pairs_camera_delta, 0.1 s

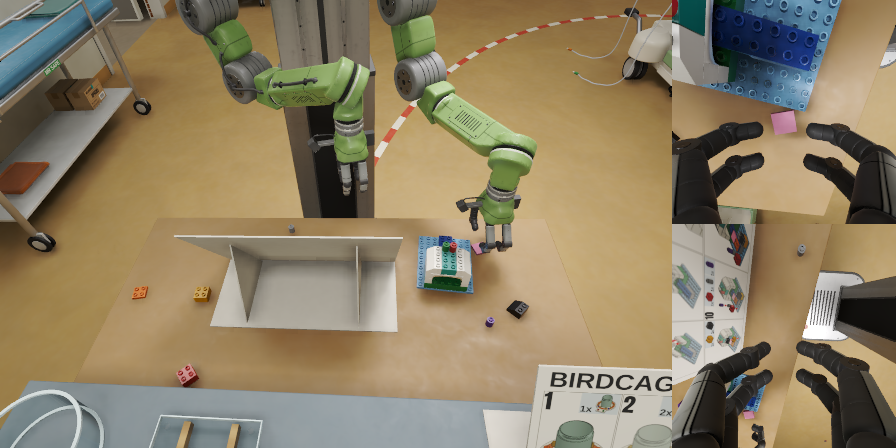R 38 -97 948, 7 68 73, -16 -71 68, 28, tips 18 -22 147, 18 22 146, -18 22 147, -18 -22 147. L 364 35 977, 7 68 73, -5 -73 68, 42, tips 19 29 131, 18 -28 131, -18 -28 131, -18 29 131. Base. Camera 802, -7 -68 -73

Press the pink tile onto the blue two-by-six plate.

R: position x=+0 y=+0 z=+0 rotation rx=+0.0 ry=+0.0 rz=+0.0 grip=-1 thumb thumb_x=+0 thumb_y=+0 thumb_z=+0 index index_x=+0 index_y=+1 index_z=+0 middle middle_x=+0 middle_y=+0 middle_z=+0 ring ring_x=+0 ring_y=+0 ring_z=+0 | L: position x=+3 y=+5 z=+7 rotation rx=-0.2 ry=-2.7 rz=-2.8 grip=-1 thumb thumb_x=+0 thumb_y=+0 thumb_z=+0 index index_x=+0 index_y=+1 index_z=+0 middle middle_x=+0 middle_y=+0 middle_z=+0 ring ring_x=+0 ring_y=-1 ring_z=+0 | base forward=+0 left=+0 turn_left=+0.0
